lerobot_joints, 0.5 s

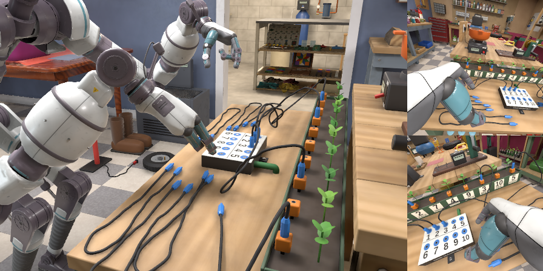R joints 68 26 -19 118 32 -93 82, 777 -120 87, 17 64 -75, 84 -49 -23, 51, tips 22 9 154, 21 106 155, 9 55 93. L joints 60 44 4 126 59 -87 60, 695 286 197, 17 -62 -77, -96 -27 0, 50, tips 21 -10 153, 22 -106 155, 9 -54 92. Torso joints 284. Base. Camera 1084 -857 409, -35 86 -37, 93 37 0
{"right_j1.pos": 67.7, "right_j2.pos": 26.2, "right_j3.pos": -18.8, "right_j4.pos": 118.1, "right_j5.pos": 32.3, "right_j6.pos": -93.1, "right_j7.pos": 82.1, "right_grip.pos": 43, "right_thumb_x.pos": 21.6, "right_thumb_y.pos": 9.2, "right_thumb_z.pos": 153.7, "right_index_x.pos": 21.4, "right_index_y.pos": 106.4, "right_index_z.pos": 154.8, "right_middle_x.pos": 8.7, "right_middle_y.pos": 54.8, "right_middle_z.pos": 93.0, "left_j1.pos": 60.0, "left_j2.pos": 43.8, "left_j3.pos": 4.3, "left_j4.pos": 125.8, "left_j5.pos": 59.0, "left_j6.pos": -86.9, "left_j7.pos": 59.7, "left_grip.pos": 42, "left_thumb_x.pos": 21.2, "left_thumb_y.pos": -9.7, "left_thumb_z.pos": 153.4, "left_index_x.pos": 21.6, "left_index_y.pos": -106.0, "left_index_z.pos": 155.1, "left_middle_x.pos": 8.8, "left_middle_y.pos": -54.4, "left_middle_z.pos": 92.4, "t1.pos": 284.0, "forward.pos": 0.0, "left.pos": 0.0, "turn_left.pos": 0.0}

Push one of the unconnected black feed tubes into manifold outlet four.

{"right_j1.pos": 64.7, "right_j2.pos": 26.5, "right_j3.pos": -19.8, "right_j4.pos": 117.1, "right_j5.pos": 31.5, "right_j6.pos": -88.3, "right_j7.pos": 81.3, "right_grip.pos": 43, "right_thumb_x.pos": 21.6, "right_thumb_y.pos": 9.3, "right_thumb_z.pos": 153.7, "right_index_x.pos": 21.6, "right_index_y.pos": 107.1, "right_index_z.pos": 155.0, "right_middle_x.pos": 8.8, "right_middle_y.pos": 54.8, "right_middle_z.pos": 92.3, "left_j1.pos": 60.0, "left_j2.pos": 43.8, "left_j3.pos": 4.3, "left_j4.pos": 125.8, "left_j5.pos": 59.1, "left_j6.pos": -86.9, "left_j7.pos": 59.8, "left_grip.pos": 42, "left_thumb_x.pos": 21.5, "left_thumb_y.pos": -10.2, "left_thumb_z.pos": 153.3, "left_index_x.pos": 21.5, "left_index_y.pos": -105.9, "left_index_z.pos": 155.1, "left_middle_x.pos": 8.8, "left_middle_y.pos": -54.6, "left_middle_z.pos": 92.4, "t1.pos": 283.2, "forward.pos": 0.0, "left.pos": -0.1, "turn_left.pos": 0.0}
